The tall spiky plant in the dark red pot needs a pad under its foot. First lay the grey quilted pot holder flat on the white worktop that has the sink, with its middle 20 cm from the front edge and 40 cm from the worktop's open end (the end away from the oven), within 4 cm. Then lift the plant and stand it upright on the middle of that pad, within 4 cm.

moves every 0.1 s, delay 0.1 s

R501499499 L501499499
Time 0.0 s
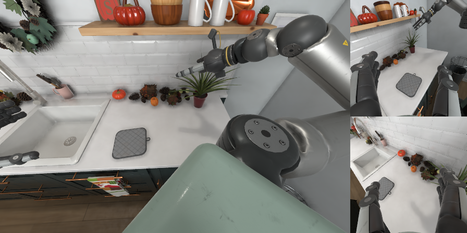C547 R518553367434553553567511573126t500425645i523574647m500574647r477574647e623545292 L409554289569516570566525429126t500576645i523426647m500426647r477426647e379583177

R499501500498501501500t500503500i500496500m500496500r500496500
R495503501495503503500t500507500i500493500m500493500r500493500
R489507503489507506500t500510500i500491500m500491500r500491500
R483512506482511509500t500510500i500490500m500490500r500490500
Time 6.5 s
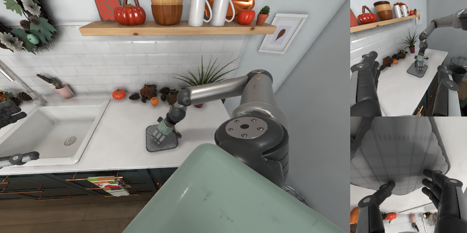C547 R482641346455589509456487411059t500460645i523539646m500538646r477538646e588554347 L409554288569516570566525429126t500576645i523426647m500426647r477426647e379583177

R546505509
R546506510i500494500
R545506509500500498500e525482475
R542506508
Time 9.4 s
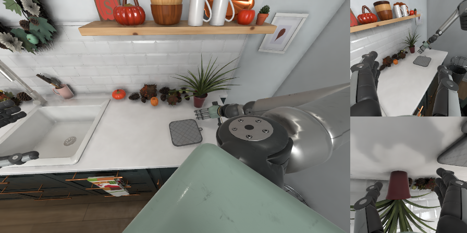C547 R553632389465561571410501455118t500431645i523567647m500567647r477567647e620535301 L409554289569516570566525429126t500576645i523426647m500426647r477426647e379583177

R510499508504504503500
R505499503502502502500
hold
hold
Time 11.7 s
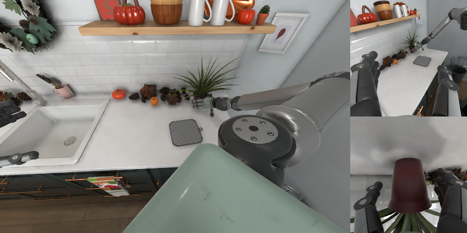C547 R547634415467556576408500461118t500431645i523567647m500567647r477567647e612544319 L409554289569516570566525429126t500576645i523426647m500426647r477426647e379583177

R498499503
hold
hold
hold
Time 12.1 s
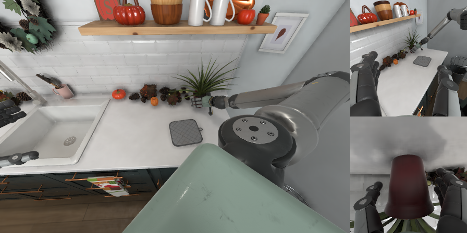C547 R546634417467556577408500461118t500431645i523567647m500567647r477567647e612545320 L409554289569516570566525429126t500576645i523426647m500426647r477426647e379583177

hold
R499499502
R498498504
R498498505
R498499505
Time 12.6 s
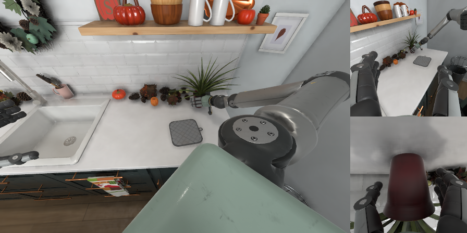C547 R546634419468556576408500461118t500431645i523567647m500567647r477567647e611545321 L409554289569516570566525429126t500576645i523426647m500426647r477426647e379583177

hold
hold
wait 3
R500498498
hold
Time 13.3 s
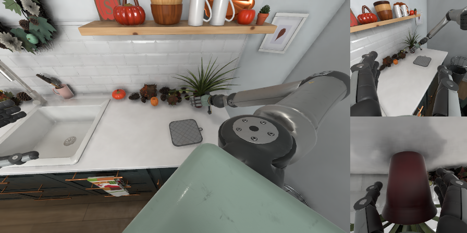C547 R545634420468556576408500461118t500431645i523567647m500567647r477567647e611545322 L409554289569516570566525429126t500576645i523426647m500426647r477426647e379583177

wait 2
Rt500505500i500496500m500497500r500497500
Rt500508500i500493500m500493500r500493500
Rt500511500i500490500m500491500r500491500
Rt500509500i500490500m500490500r500490500
Rt500507500i500489500m500490500r500490500
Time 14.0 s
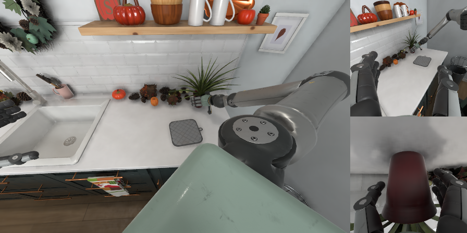C547 R545634420468556576408500461101t500440645i523558647m500559647r477559647e611545322 L409554289569516570566525429126t500576645i523426647m500426647r477426647e379583177

Rt500506500i500489500m500489500r500489500
Rt500506500i500489500m500489500r500489500
Rt500507500i500489500m500489500r500489500
Ri500495500m500501500r500501500
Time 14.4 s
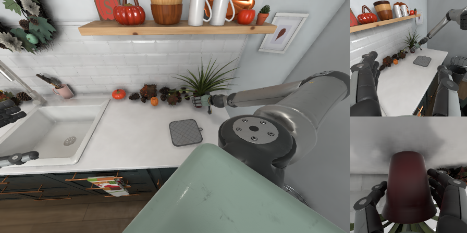C547 R545634420467556576408500461084t500446645i523546647m500548647r477547647e611545322 L409554289569516570566525429126t500576645i523426647m500426647r477426647e379583177

Rt500507501m500497500r500497500
Rt500519501i500492500m500491500r500491500
Rt500528498i500486499m500484499r500485499
hold
R500499499t500530496i500481498m500481498r500481498
R500497499
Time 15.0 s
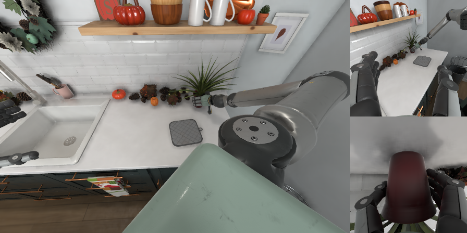C547 R545634420468556576408500461081t500448645i523545647m500548647r477547647e611545322 L409554289569516570566525429126t500576645i523426647m500426647r477426647e379583177

R500494499e502503497
R500489498
R500481496
R499478493
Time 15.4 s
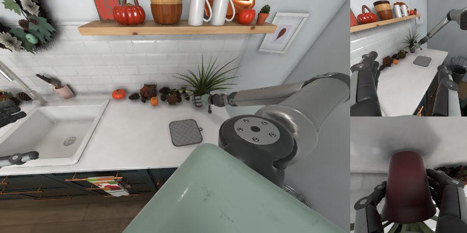C547 R545630419468556576408500461081t500448645i523544647m500547647r477546647e612545318 L409554288569516570566525429126t500576645i523426647m500426647r477426647e379583176

R497478488
R497483486
R498489489
R498494494
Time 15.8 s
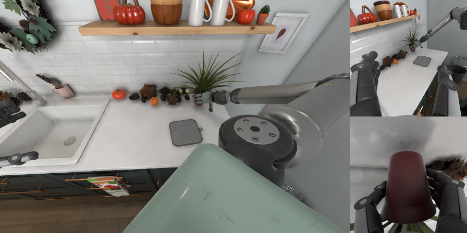C547 R544624415468556576408500461081t500448645i523544647m500547647r477546647e615543314 L409554288569516570566525429126t500576645i523426647m500426647r477426647e379583176

hold
hold
hold
hold
R499496494500499500500
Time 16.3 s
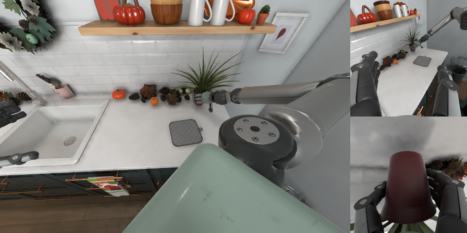C547 R544624415468556576408500461081t500448645i523544647m500547647r477546647e615543314 L409554288569516570566525429126t500576645i523426647m500426647r477426647e379583176

R498496491500497500500
R495495485500493500500
R493493479499490499500
R490491472499487499500e507496483
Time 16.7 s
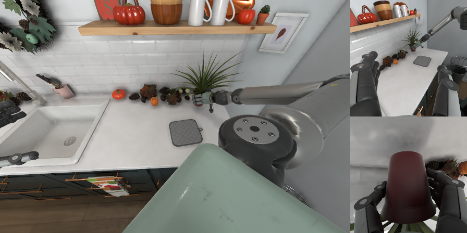C547 R542623410462556574411500454081t500448645i523544647m500547647r477546647e616541311 L409554288569516570566525429126t500576645i523426647m500426647r477426647e379583176

R488491467499484500500e506494483
R487491464500483500500e506493482
R487492464500483500500e504491485
R486494464500483500500
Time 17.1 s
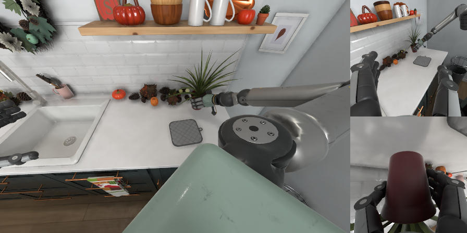C547 R537620397447557562424500435081t500448645i523544647m500547647r477546647e619538303 L409554288569516570566525429126t500576645i523426647m500426647r477426647e379583176

R486494465500482500500
R487496465500482500500
R487497465500483500500
R487499465500483500500
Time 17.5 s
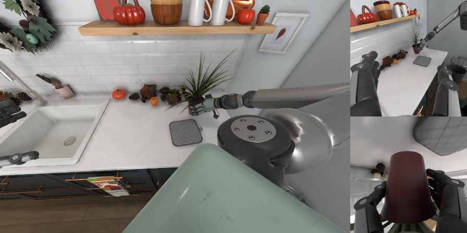C547 R531619382433557547443500418081t500448645i523544647m500547647r477546647e620534299 L409554289569516570566525429126t500576645i523426647m500426647r477426647e379583177

R486500465500483500500e499498499
R487501466500483501500
R487501466500483501500
R487504467500484501500
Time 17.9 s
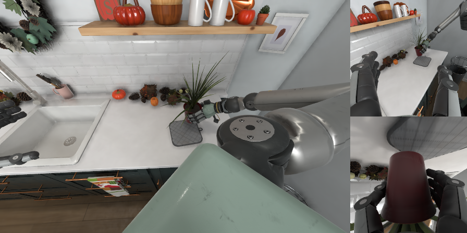C547 R525620367423557528466500406081t500448645i523544647m500547647r477546647e620532299 L409554289569516570566525429126t500576645i523426647m500426647r477426647e379583177

R487505469500485501500
R490511475500488501500
R494517483500492501500
R498518491500496500500
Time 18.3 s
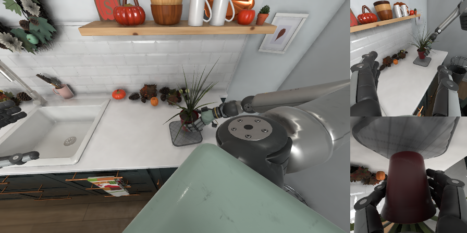C547 R520625355418556512485500401081t500448645i523544647m500547647r477546647e618533304 L409554289569516570566525429126t500576645i523426647m500426647r477426647e379583177

R500514496
R501510498500499500500
R501507498
hold
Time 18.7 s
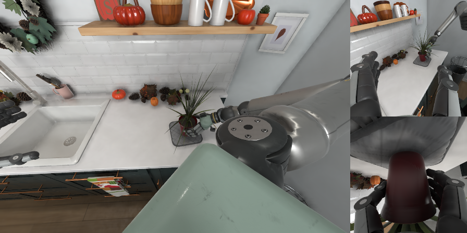C547 R519631354417556510488500401081t500448645i523544647m500547647r477546647e617535308 L409554289569516570566525429126t500576645i523426647m500426647r477426647e379583176

R501501498
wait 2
Rt500523499i500488499m500487499r500487499
Rt500508500i500496500m500496500r500496500
Rt500499500i500501500m500501500r500501500
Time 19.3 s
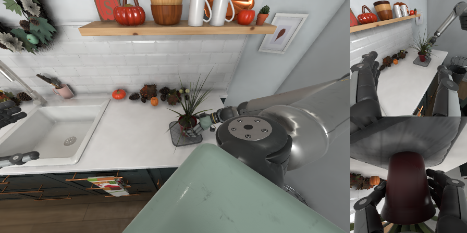C547 R519631354418556510488500401085t500445644i523545646m500548646r477547647e617535308 L409554289569516570566525429126t500576645i523426647m500426647r477426647e379583177

R501500499
R501499499i500501500m500501500r500501500
Rt500500501m500501500r500501500
R501498498t500498500i500503500m500503500r500503500e502503496
R501497498t500495500i500509500m500506500r500507500e502502496
R504498498t500493500i500512500m500509500r500510500
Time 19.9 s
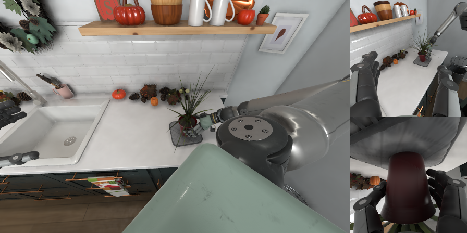C547 R519631354418556510488500401090t500443645i523549647m500551646r477550647e618535307 L409554289569516570566525429126t500576645i523426647m500426647r477426647e379583177

R508499498t500492500i500513500m500510500r500511500
R516499497t500491500i500511500m500511500r500511500
R523498496t500491500i500510500m500509500r500510500
R530497495t500494500i500506500m500506500
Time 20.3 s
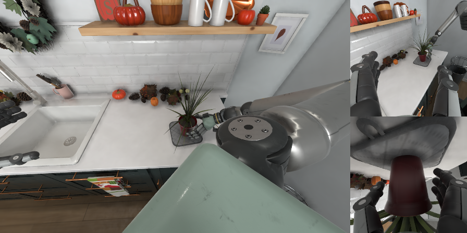C547 R526631353418556510488500401113t500433645i523564647m500564647r477564647e618533303 L409554289569516570566525429126t500576645i523426647m500426647r477426647e379583177

R535496494t500498500
R536491494
R536487494
R530486495
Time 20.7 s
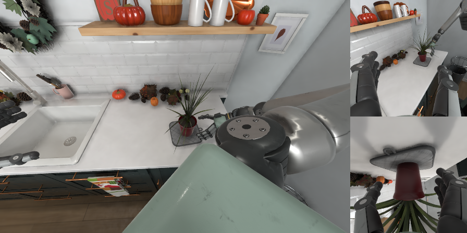C547 R541627351418556510488500401118t500431645i523567647m500567647r477568647e619526295 L409554289569516570566525429126t500576645i523426647m500426647r477426647e379583177

R525487496
R516491497
R510494498
hold
